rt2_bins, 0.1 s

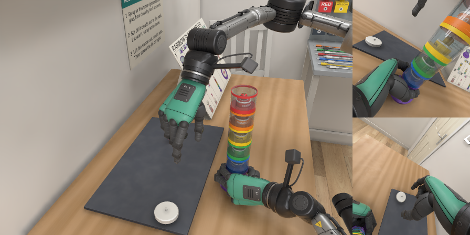R 562 -18 189, 0 -1 -100, 50 87 -1, 46, tips 15 5 124, 15 88 125, 6 43 74, -10 40 66, -21 39 60. L 445 -115 39, 9 -93 -37, -99 -10 2, 39, tips 15 -16 124, 25 -68 125, 7 -72 124, -10 -44 55, -22 -42 51. Base. Camera 536 456 558, 9 -84 -53, -100 -7 -4

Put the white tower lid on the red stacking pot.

0 135 133 109 129 128 144 134 128 128 128 128 128 128 128 128 128 128 128 128 128 128 128 128 128 128 128 128 128 191 128 128 128 128 128 128 128 128 128 128 128 128 128 128 128 128 128 128
